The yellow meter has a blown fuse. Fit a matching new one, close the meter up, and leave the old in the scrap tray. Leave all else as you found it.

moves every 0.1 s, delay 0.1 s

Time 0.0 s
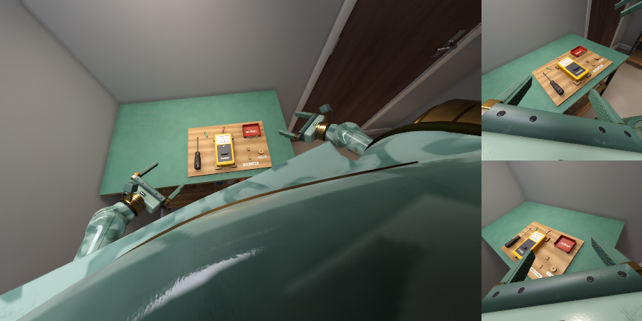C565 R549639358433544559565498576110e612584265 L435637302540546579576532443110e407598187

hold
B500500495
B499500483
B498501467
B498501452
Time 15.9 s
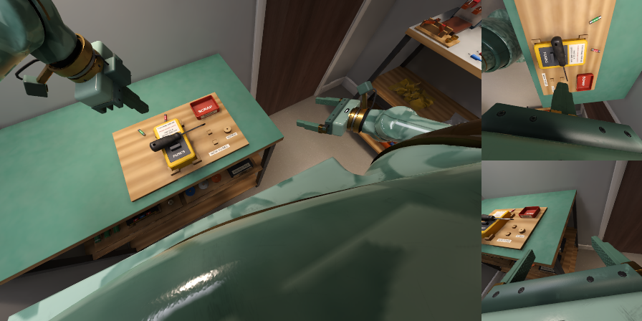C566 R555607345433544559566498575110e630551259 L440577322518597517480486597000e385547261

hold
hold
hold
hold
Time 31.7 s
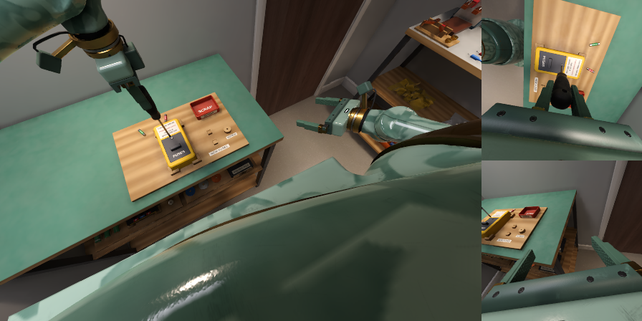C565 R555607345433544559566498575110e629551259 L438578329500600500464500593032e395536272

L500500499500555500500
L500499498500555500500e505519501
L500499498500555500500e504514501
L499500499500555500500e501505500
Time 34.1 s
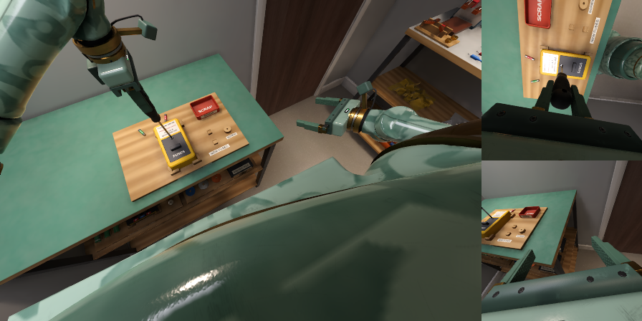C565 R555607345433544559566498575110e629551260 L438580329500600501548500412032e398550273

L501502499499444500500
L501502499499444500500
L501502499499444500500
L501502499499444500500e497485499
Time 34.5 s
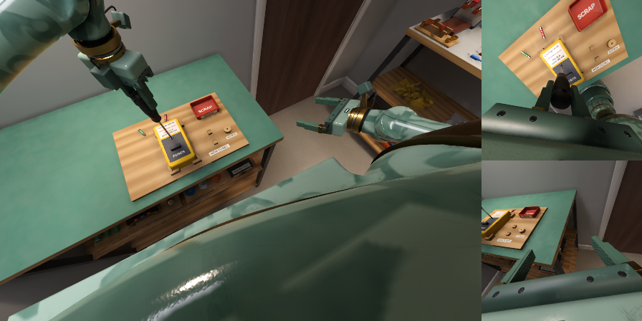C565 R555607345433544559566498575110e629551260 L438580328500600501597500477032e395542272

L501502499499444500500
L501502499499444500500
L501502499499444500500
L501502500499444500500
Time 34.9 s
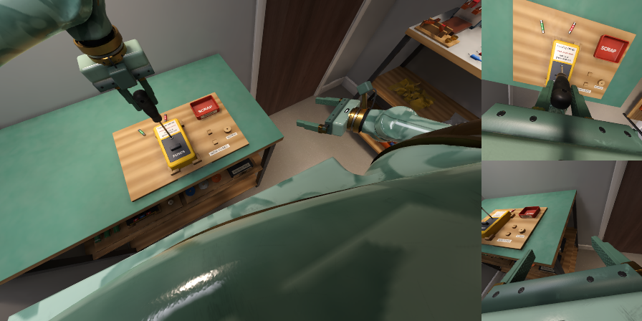C565 R555607345433544559566498575110e629551260 L439580328500600501581500558032e394534272

L501502500499444500500
L501502500500443500500
L501502500500444499500
L500502500500444499500
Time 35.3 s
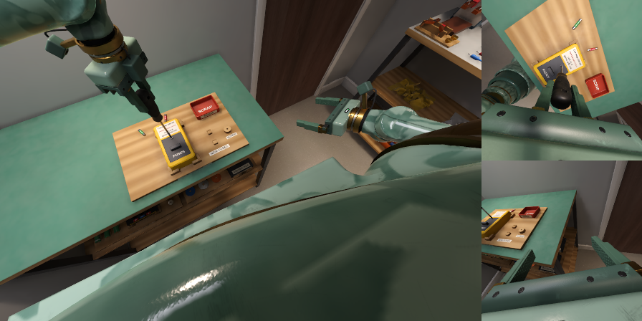C565 R555607345433544559566498575110e629551260 L439580329500600500510500599032e394526271

L500502500499443500500
L500502500499445500500
L500502500499445500500
L500502500500444500500
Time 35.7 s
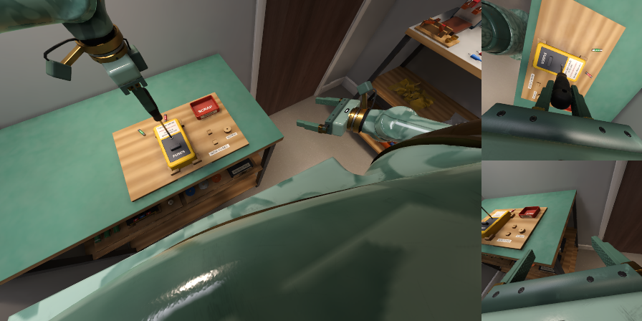C565 R555607345433544559566498575110e629551260 L439580329500600500433500574032e396518271

L500502500500443500500
L499502500500443499500
L499502500500444499500
L500502500500445500500
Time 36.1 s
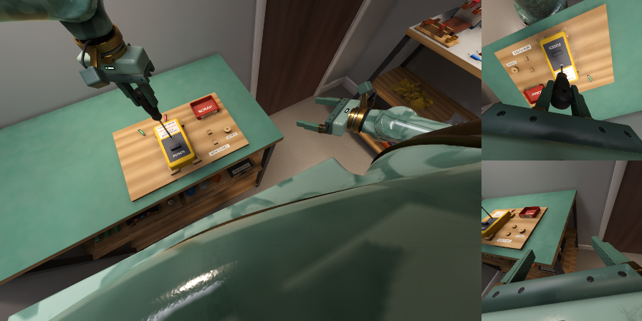C565 R555607345433544559566498575110e629551260 L438580329500600500400500498032e399510271

L500502499500444500500
L500502499500444500500e505491499
L500502499500443499500e502498501
L499502499500444499500e499501500
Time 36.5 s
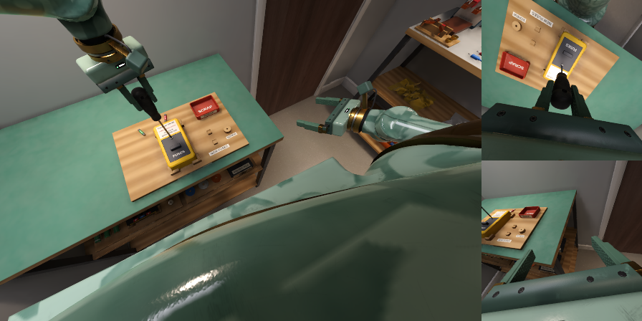C565 R555606345433544559566498575110e629550260 L438580329499600500435500424032e402504270

L500502499500444499500
L500502499500444500500
L501502499500448500500
L500502499500468500500
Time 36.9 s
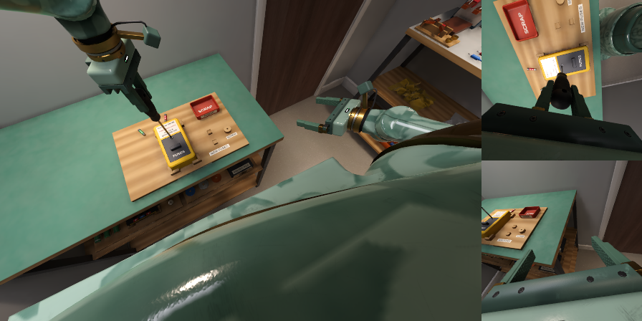C565 R555606345433544559566498575110e630550260 L438580329500600500513500401032e405500270

L500502499500488500500
hold
hold
L500496500
L500491500500503500500
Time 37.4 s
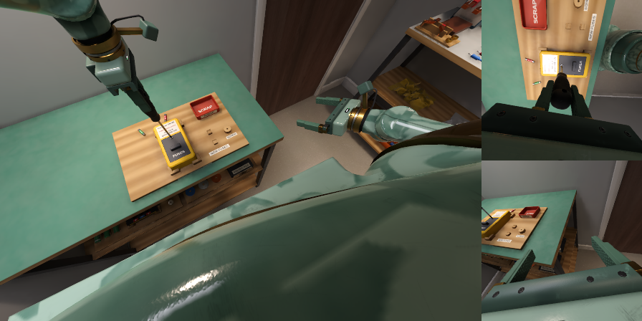C565 R555606345433544559566498575110e630550259 L438580328500600500532500405032e407497270

L500492500500523500500
L500496500500545500500
L500499500500553499500
L500500501500554499500
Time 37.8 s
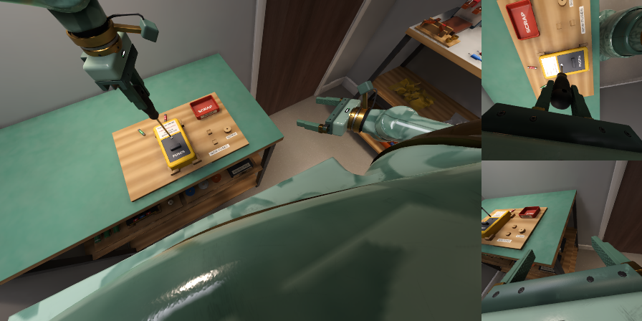C565 R555606345433544559566498575110e629550259 L438577329500600500497500400032e404500269

L500500500500555500500
L501500500500555500500
L501500500500555500500
L501500500500555500500
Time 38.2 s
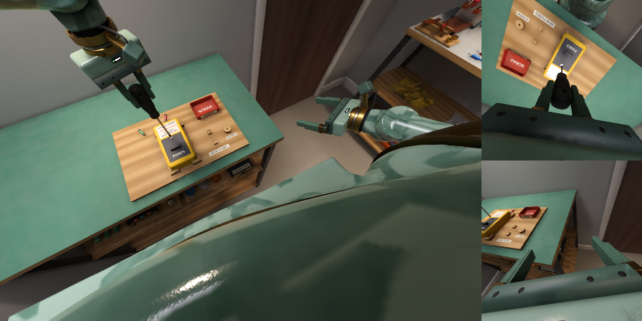C565 R555606345433544559566498575110e630550259 L438577329500600500424500435032e399509270

L501500500500555500500
L501500499500555499500
L501500499500555499500
L501500499500556500500
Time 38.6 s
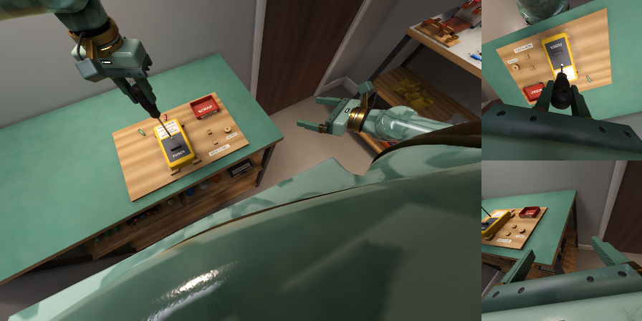C565 R555606345433544559566498575110e630550259 L439577329500600500401500514032e396517271

L500500499500554500500
L501499499500555500500
L500499499501555500500
L500500499500556500500
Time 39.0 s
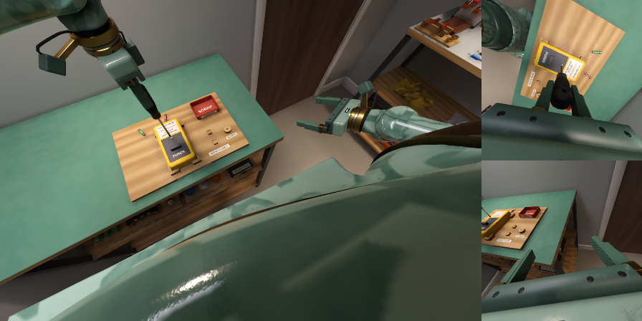C566 R555606345433544559566498575110e630550259 L439577329500600500445501583032e395525271

L500500498500555500500
L501500498500555500500
L500500499500555500500
L500500499500555500500
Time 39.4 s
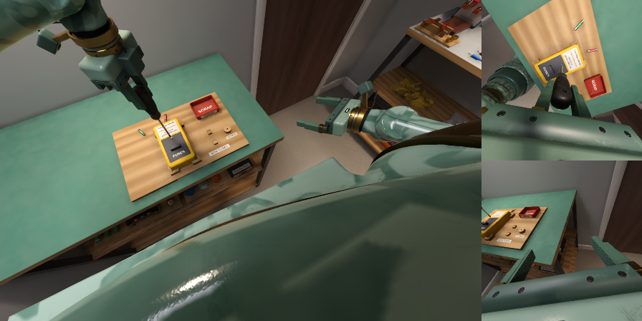C566 R555606345433544559566498575110e630550259 L439577328500600500526500597032e395533272

L500499499500556499500
L500499499500556499500
L499500499500556500500e506521501
L499500500501556500500e505517501
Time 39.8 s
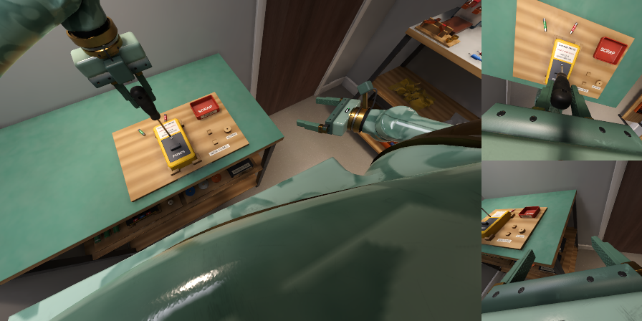C565 R555606345433544559566498575110e630550259 L439577328501600500589500545032e396540272

L499500500501555500500e502507500
L499500500500555500500e501502501
L499499500500556500500e501501501
L500499500500555499500e500501500
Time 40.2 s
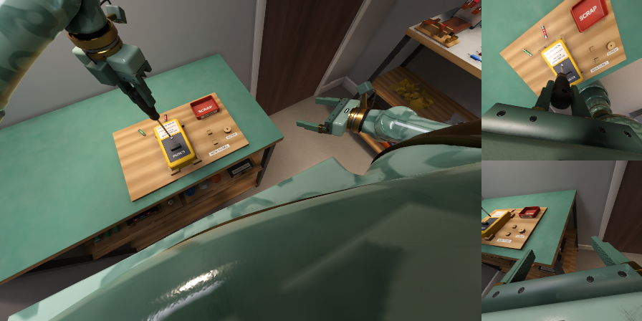C565 R555607345433544559566498575110e630551259 L438578328500600500592500462032e397545273

L500499500500555499500
L500500500500551500500
L500500500500532500500
hold
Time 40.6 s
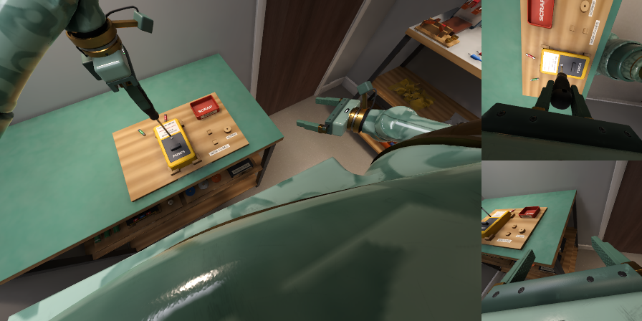C565 R555607345433544559566498575110e630551259 L438578328500600500535500406032e399548273

hold
L500499500500500500500
hold
hold
L500502499
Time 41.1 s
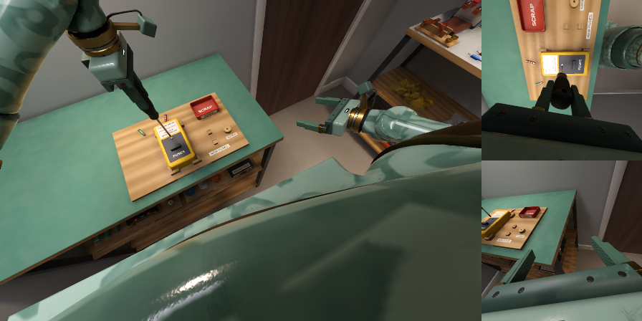C565 R555607345433544559566498575110e630551259 L438578329500600500526500403032e399549273

L501504498
L501506499
L500506500500497501500
L500504499500477501500
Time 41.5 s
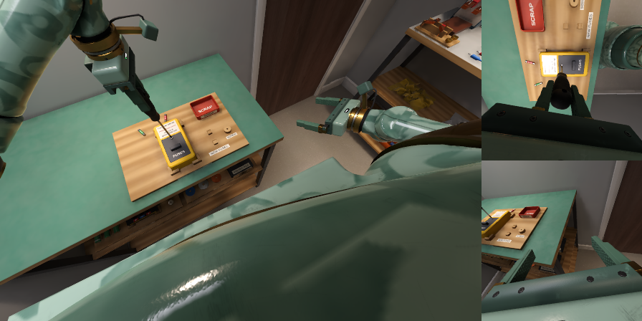C565 R555607345433544559566498575110e630551259 L438579328500600500526500403032e399551273

L500502498500456500500
L500502499500446500500e493487498
L500502499499444500500
L500502499499444500500
